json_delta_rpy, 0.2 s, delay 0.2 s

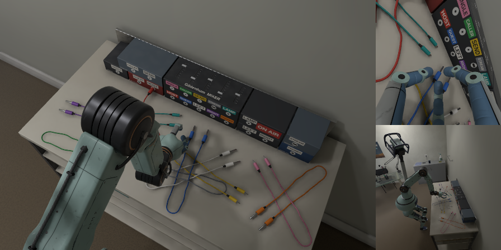R 541 32 64, 82 15 -55, 42 -80 41, 23, tips 0 -20 147, 17 10 147, -17 10 146. Base. Camera 70 -257 1046, 45 24 -86, 50 -87 2

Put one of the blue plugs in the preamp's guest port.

{"arm": {"position": {"x": 4.7, "y": -2.6, "z": -5.6}, "rotation": {"roll": -0.2, "pitch": 0.3, "yaw": 0.0}, "grip": 0.17}}
